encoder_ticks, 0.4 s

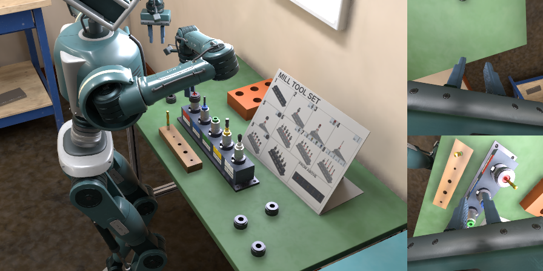R joints 106 2 -100 106 -77 77 -47, 315 69 1019, 0 -1 -100, 54 84 0, 28. L joints 114 109 -103 128 -90 103 -88, 258 449 1027, -1 0 -100, -95 30 1, 34. Torso joints 432. Base. Camera 35 -1441 2014, 17 77 -61, 98 -21 0
3258,2073,909,3252,1177,2926,1514,28,3343,3286,881,3502,1027,3220,1048,34,432,0,0,2048

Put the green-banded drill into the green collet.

3225,1982,874,3325,1112,2864,1680,28,3343,3285,881,3502,1027,3219,1048,34,432,0,0,2048
